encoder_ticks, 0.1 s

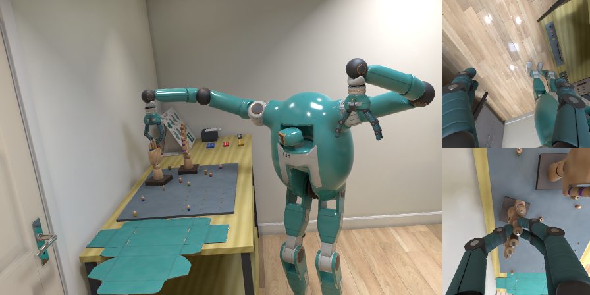R joints 52 109 -45 58 107 -98 -153, 309 -716 1085, -1 0 -100, -55 83 1, 6, tips 0 -13 144, 12 10 146, -12 12 146. L joints 95 92 -50 107 -65 113 -45, 368 348 1177, 0 0 -100, 0 -100 0, 126, tips 0 75 145, 12 -74 147, -12 -74 147. Torso joints 475. Base. Camera 1792 761 1560, -79 -56 -26, -55 82 -11
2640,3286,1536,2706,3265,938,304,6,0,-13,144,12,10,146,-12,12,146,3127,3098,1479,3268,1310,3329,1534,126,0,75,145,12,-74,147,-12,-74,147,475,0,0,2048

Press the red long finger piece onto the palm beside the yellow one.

2643,3285,1537,2706,3260,935,307,0,0,-7,142,12,4,144,-12,6,144,3127,3098,1479,3268,1310,3329,1534,126,0,75,145,12,-74,147,-12,-74,147,475,0,0,2048
